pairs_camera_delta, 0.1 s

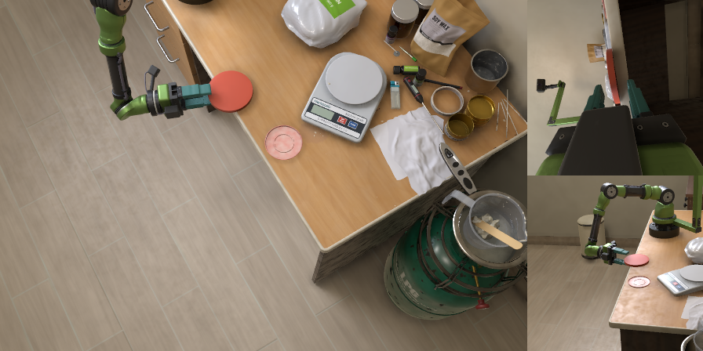R -146 -211 1474, 99 -15 3, 3 36 93, 44. Camera 1312, -3 -34 -94

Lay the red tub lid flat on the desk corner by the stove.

position x=+8 y=-1 z=+0 rotation rx=+0.9 ry=+0.1 rz=+0.2
